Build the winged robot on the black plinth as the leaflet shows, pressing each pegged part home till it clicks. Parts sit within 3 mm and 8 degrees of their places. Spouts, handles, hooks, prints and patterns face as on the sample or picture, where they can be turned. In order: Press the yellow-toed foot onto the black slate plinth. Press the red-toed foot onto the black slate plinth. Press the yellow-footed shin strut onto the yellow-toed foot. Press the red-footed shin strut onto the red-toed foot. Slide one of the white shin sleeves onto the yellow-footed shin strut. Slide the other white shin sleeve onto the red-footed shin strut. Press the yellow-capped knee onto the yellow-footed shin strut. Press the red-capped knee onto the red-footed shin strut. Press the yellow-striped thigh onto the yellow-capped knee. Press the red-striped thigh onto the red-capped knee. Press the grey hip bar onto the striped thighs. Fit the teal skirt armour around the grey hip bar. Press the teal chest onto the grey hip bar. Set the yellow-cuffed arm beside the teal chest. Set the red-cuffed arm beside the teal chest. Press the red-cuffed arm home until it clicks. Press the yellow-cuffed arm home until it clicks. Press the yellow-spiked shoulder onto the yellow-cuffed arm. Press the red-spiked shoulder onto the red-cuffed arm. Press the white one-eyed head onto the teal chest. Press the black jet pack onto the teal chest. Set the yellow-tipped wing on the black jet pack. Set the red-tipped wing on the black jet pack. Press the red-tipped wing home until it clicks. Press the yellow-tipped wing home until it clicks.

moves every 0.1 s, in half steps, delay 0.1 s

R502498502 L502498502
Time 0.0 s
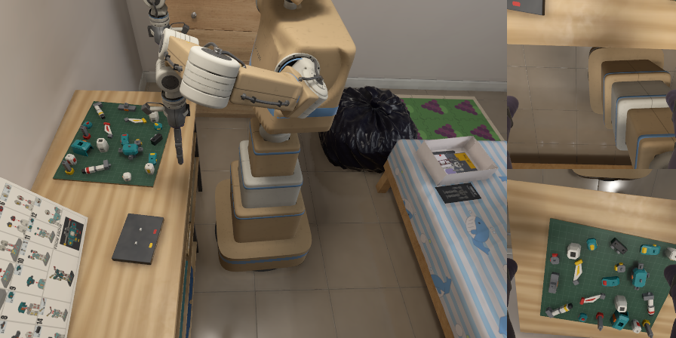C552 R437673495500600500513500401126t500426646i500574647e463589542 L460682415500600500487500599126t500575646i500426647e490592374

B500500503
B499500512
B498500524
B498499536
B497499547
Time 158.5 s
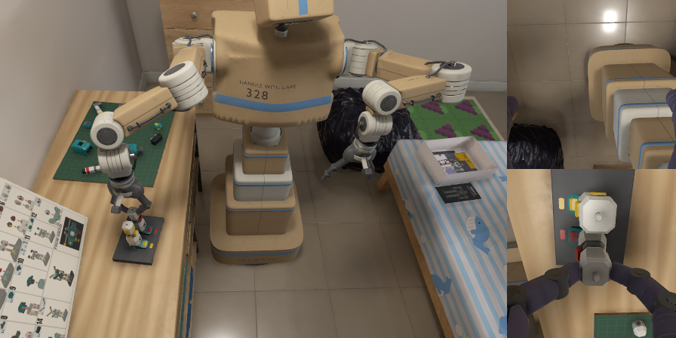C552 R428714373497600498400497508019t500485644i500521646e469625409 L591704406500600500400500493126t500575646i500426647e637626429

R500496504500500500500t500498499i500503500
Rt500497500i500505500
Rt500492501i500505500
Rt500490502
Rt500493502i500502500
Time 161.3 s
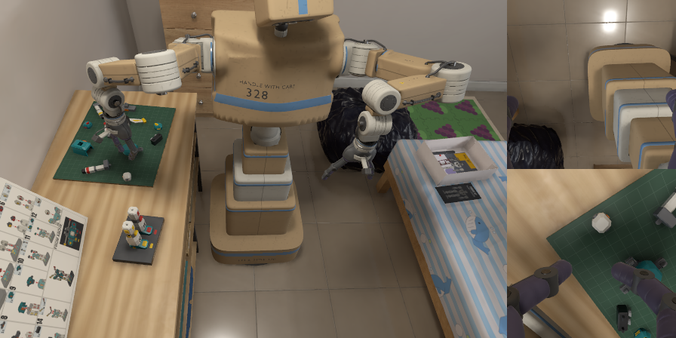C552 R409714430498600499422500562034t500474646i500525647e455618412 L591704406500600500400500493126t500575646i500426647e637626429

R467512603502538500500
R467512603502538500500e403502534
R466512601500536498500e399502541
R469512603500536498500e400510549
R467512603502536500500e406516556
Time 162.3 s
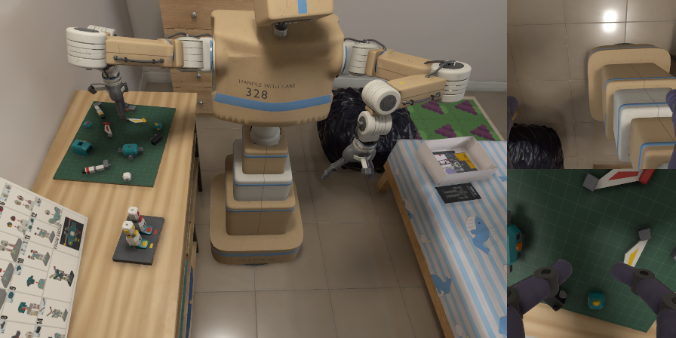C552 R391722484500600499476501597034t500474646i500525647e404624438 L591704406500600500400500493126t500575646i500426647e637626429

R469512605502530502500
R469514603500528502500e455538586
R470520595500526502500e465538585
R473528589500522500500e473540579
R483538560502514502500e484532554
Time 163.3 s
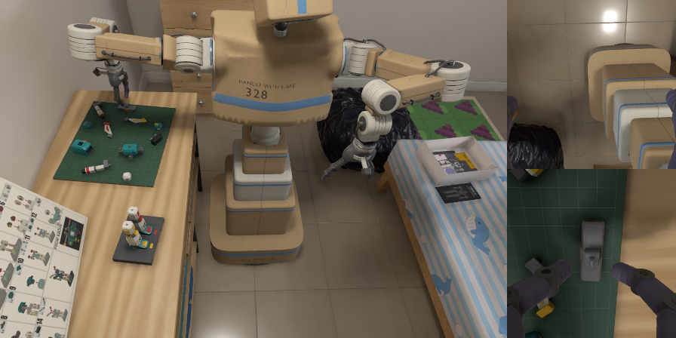C552 R381734516500600500508500600034t500474646i500525647e388640470 L591704406500600500400500493126t500575646i500426647e637626429

R500524502
R500548502
R502550502
R502536502
R502520500
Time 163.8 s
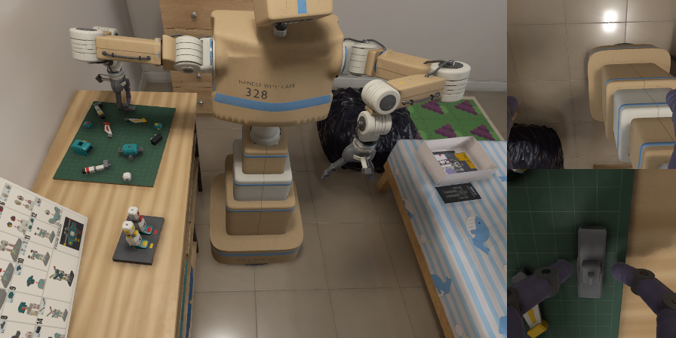C552 R381743516500600500508500600034t500474646i500525647e388644472 L590704406500600500400500493126t500575646i500426647e637626429

R502504502
hold
Rt500505500i500495500
hold
Rt500506500i500495500
Rt500505500i500495500
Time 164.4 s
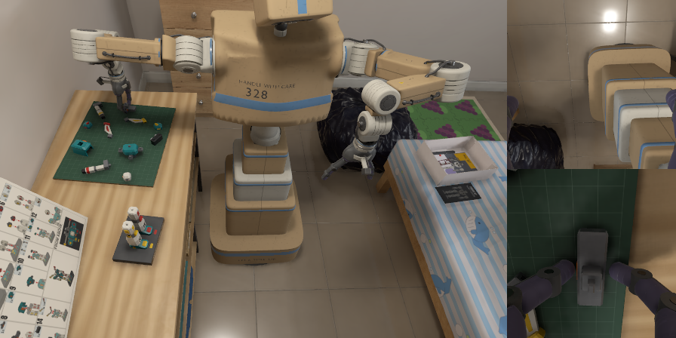C552 R381745516500600500508500600027t500478646i500522647e388645473 L591704406500600500400500493126t500575646i500426647e637626429

Rt500505500i500495500
Rt500501500i500498500
Rt500517493i500475489
Rt500532481i500455470
Rt500542469i500445451
Ri500446453
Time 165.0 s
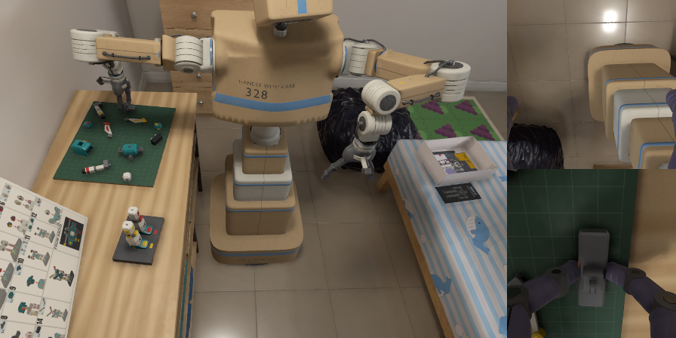C552 R381745516500600500508500600017t500484645i500518646e388645473 L591704406500600500400500493126t500575646i500426647e637626429

Rt500540471i500445452
Rt500539473
Ri500445453
R502494500
R505476490500498500500
R510456475500494500500
R519450444500486500500
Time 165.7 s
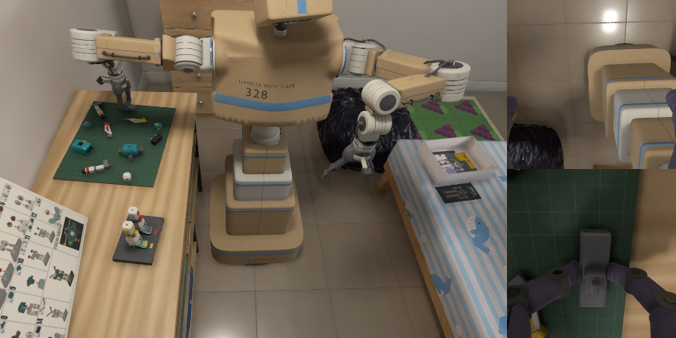C552 R381743515500600500508500600016t500485644i500518646e388643472 L591704406500600500400500493126t500575646i500426647e637626429

R527456417500480500500i500444452
R534462399500476500500
R535466395500472500500
R536470399500470500500
R535470397498468500500
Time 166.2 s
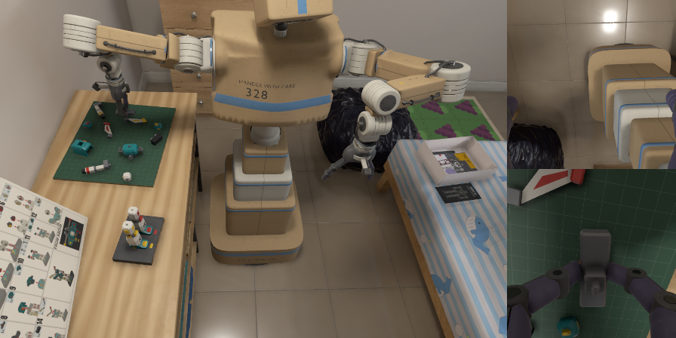C552 R388733494499600500489499599016t500485644i500518646e396625455 L591704406500600500400500493126t500575646i500426647e637626429

R535470397498466498500
R533470397500466498500e572454432
R535470397500464500500e583456433
R535470397500464500500e591464436
R535470397500464500500e597472440
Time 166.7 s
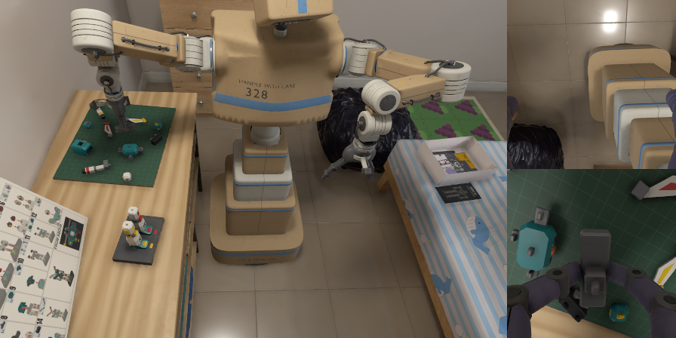C552 R397726466498600500459499591016t500485644i500518646e414612436 L591704406500600500400500493126t500575646i500426647e637625429

R535470397498462500500e600476447
R535470397498462500500e599478459
R535470397500464500500e596482470
R533470397500464500500
R534470399498462500500
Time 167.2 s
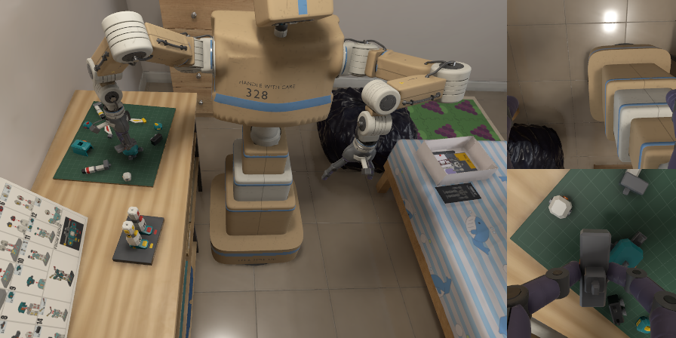C552 R406718438498600501431498572016t500485644i500518646e440606423 L591704406500600500400500493126t500575646i500426647e637626429

R534470399498464500500
R534470399500464500500
R533470397500464502500e550500496
R534470399500466502500
R533470397498468500500
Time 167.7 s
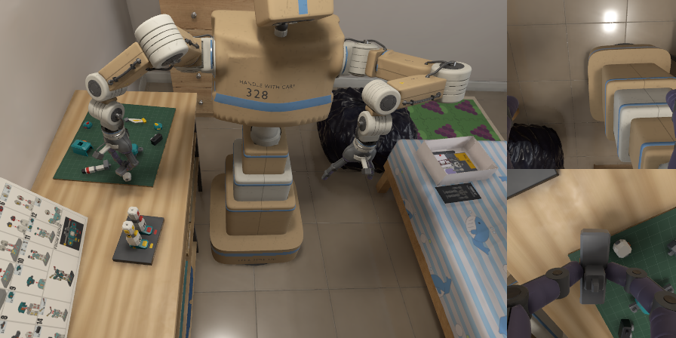C552 R414711410497600501411497545016t500485644i500518646e458605420 L591704406500600500400500493126t500575646i500426647e637625429

R533470397498468500500
R533470397500470500500
R534472399500472500500
R532478399498476500500e492536475
R528488409498480500500t500538474i500444451e487546471
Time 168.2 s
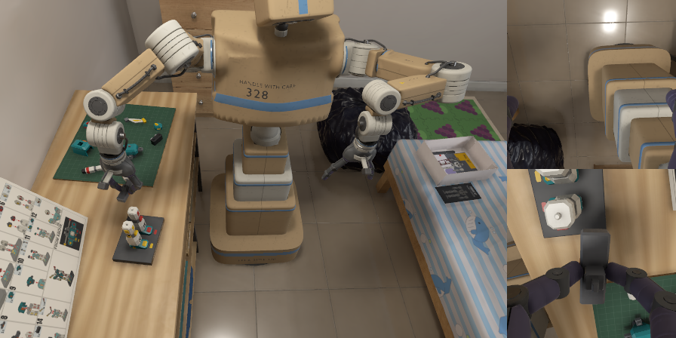C552 R423704382496600501402496518016t500485644i500518646e463607418 L591704406500600500400500493126t500575646i500426647e637625429

R521506436498486500500e485546471
R511522467e490540477
R503518488e493528485
R500506498
hold
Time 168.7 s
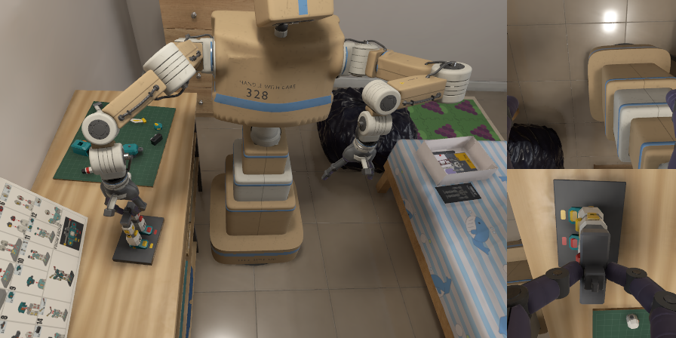C552 R428706367496600500400496508016t500485644i500518646e461617412 L591704406500600500400500493126t500575646i500426647e637626429

hold
R500498502502498500500
hold
R500502502
R500506504
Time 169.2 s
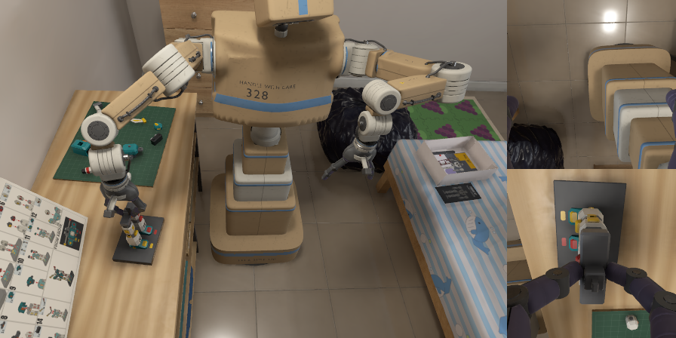C552 R428707366496600500400496508016t500485644i500518646e461618412 L591704406500600500400500493126t500575646i500426647e637626429

R500508504
R500506502
R500502502
hold
hold
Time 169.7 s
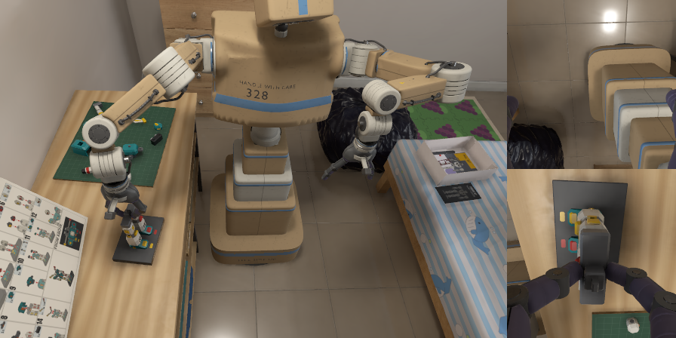C552 R428709366496600500400496508016t500485644i500518646e461619411 L591704406500600500400500493126t500575646i500426647e637626429

R500502504
R500506504
R500510502
R500514502
R500518502
R500520502
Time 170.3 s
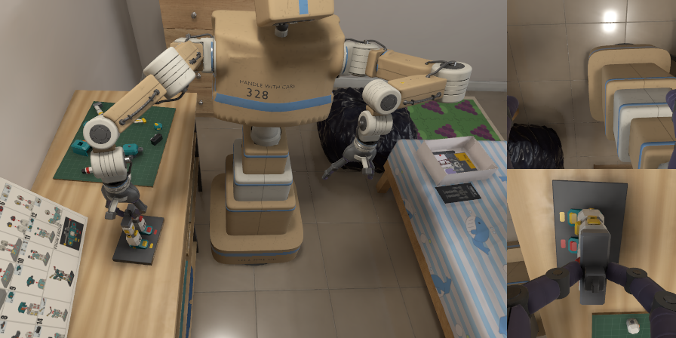C552 R428709367496600500400496508016t500486644i500518646e461619411 L591704407500600500400500493126t500575646i500426647e637626429

R498520502502500498500t500539472i500445453
R498520502
hold
hold
R498512504
R498506504
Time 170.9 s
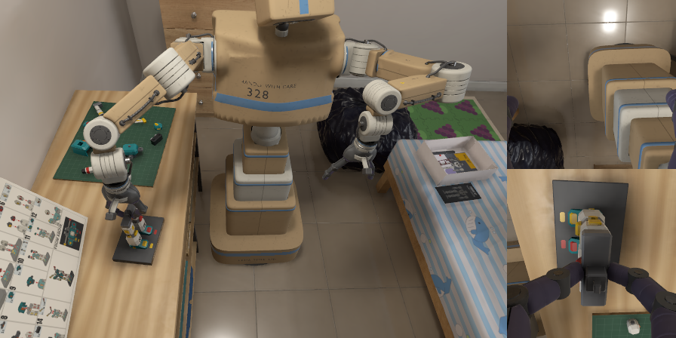C552 R428709366496600500400496508016t500487643i500519646e460620411 L591704407500600500400500493126t500575646i500426647e637626429

R498500504
R498496504t500530482i500453469
R500496504t500511495i500481493
R500496504t500499500i500501501
Rt500498500i500503500
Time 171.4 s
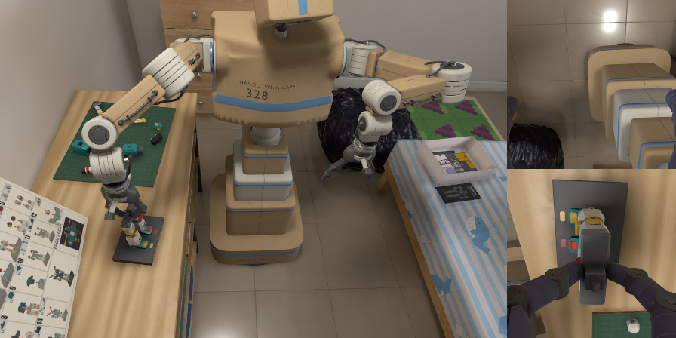C552 R428709366496600501400496508018t500485644i500519646e461619411 L591704406500600500400500493126t500575646i500426647e637626429

Rt500496500i500504500
Rt500493501i500505500
Rt500492501i500505500
Rt500494501i500503500
Rt500497501i500501500
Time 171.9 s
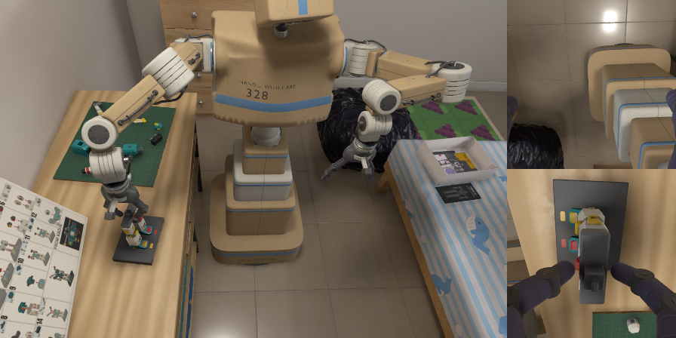C552 R428709367496600501400496508033t500476645i500526647e460619411 L591704406500600500400500493126t500575646i500426647e637626429

hold
hold
R498466504
R493438513500502500500
R479436542500514500500
R466458575500526500500t500494500i500506500
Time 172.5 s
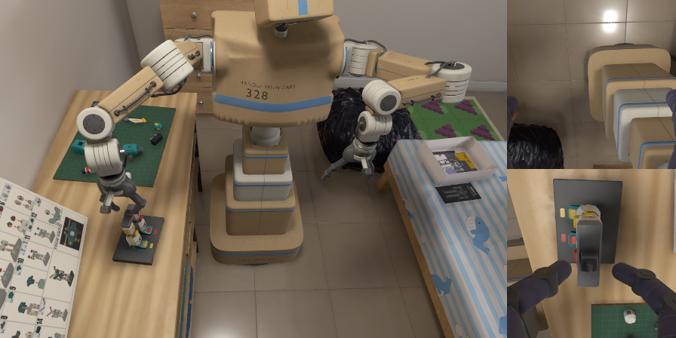C552 R426701368496600500400496509035t500474646i500526647e460615413 L591704406500600500400500493126t500575646i500426647e637626429

R456486592498534500500t500490500i500509500e508468519
R450510599498540500500
R448524601500546500500
R450528599500548500500
R449528603500550498500
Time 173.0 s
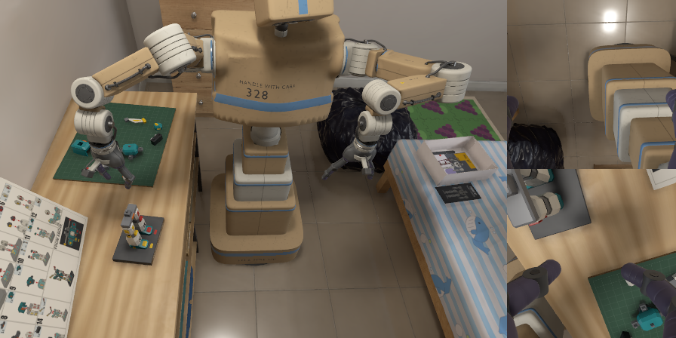C552 R414701392497600500410497543053t500465646i500534646e462608418 L591704406500600500400500493126t500575646i500426647e637625429

R448528601500552498500e458498502
R448526595500554500500e448500504
R442526593500554500500e438504505
R435528590500554500500e424510508
R429528584500554500500
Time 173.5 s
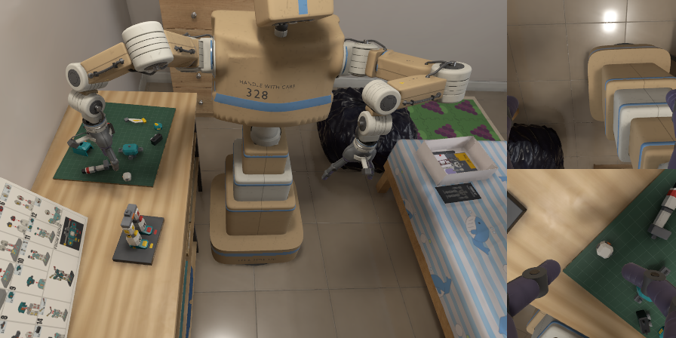C552 R400709417498600500441499580053t500464646i500535646e449608419 L591704406500600500400500493126t500575646i500426647e637626429

R424526577500554500500
R420526573500554500500
R416526571500552500500
R416526571500550500500
R418526569500548500500
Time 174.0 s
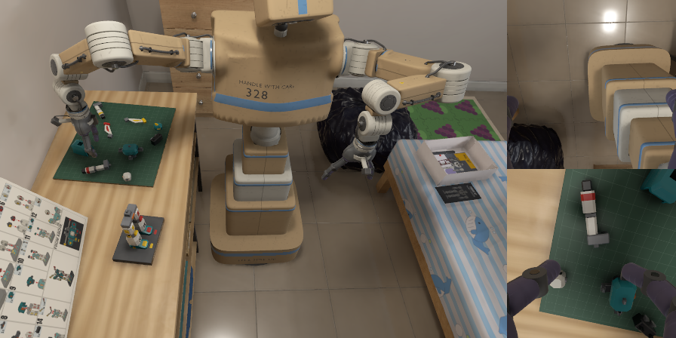C552 R379717437500600500485500599053t500464646i500535646e425613426 L591704406500600500400500493126t500575646i500426647e637626429

R418526569500546502500
R418528569500542502500
R425530563498534500500
R444536547498524500500
R467536531500514502500
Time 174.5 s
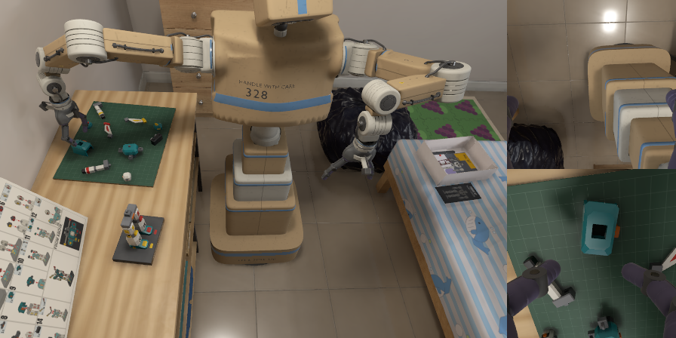C552 R358726454501600500522500597053t500464646i500535646e404622441 L591704406500600500400500493126t500575646i500426647e637626429

R487520513
R497504506
hold
R502496502
hold
hold
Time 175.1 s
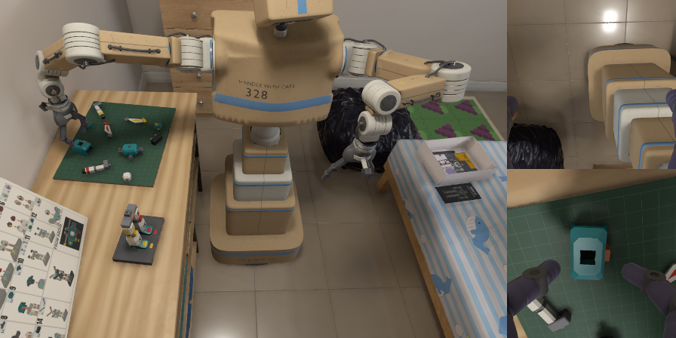C552 R354730457500600500526500597053t500464646i500535646e399627446 L591704406500600500400500493126t500575646i500426647e637626429

R502496500
hold
R502496500
hold
R502496502
hold
R502508502
R502532502
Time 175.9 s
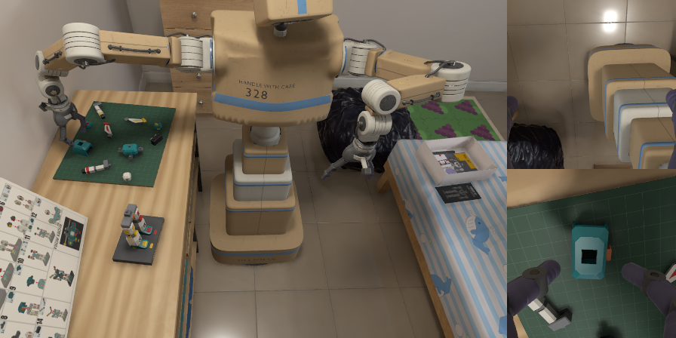C552 R354730456500600500526500597053t500464646i500535646e399627445 L591704406500600500400500493126t500575646i500426647e637626429

R502546502
R502542502e487526509
R502526504
R502508502
hold
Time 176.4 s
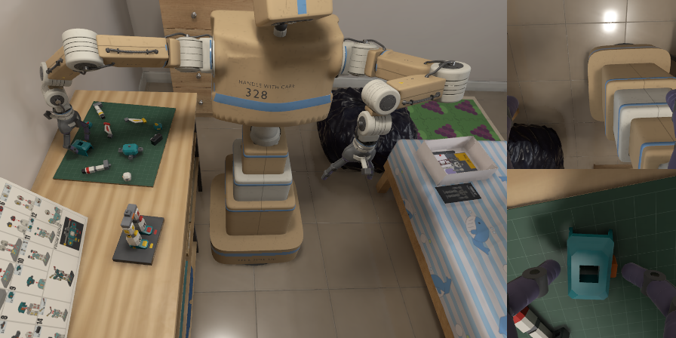C552 R355740456500600500526500597053t500464646i500535646e397632447 L590704406500600500400500493126t500575646i500426647e637626429

hold
Rt500512500i500488500
hold
Rt500512500i500488500
Rt500507498i500488497
